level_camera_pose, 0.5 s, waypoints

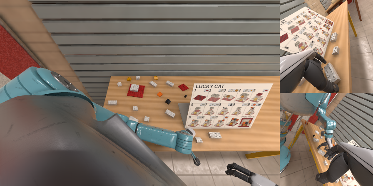R 371 509 -28, -10 98 14, -57 -17 81, 60, tips 15 10 125, 21 84 126, 4 85 125. L 256 632 154, 0 100 -1, -73 -1 -68, 53, tips 15 -1 124, 15 -93 125, 6 -44 74. Base. Head 45 52. Camera 660, 0 79 61, 100 0 0
R593627243490598514443483581060t500500500i500500500m500500500 L564658289500600499427499432053t500500500i500500500m500500500 B500500500 E500500

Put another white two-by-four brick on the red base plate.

L564660289500600499427500432044t500491500i500509500
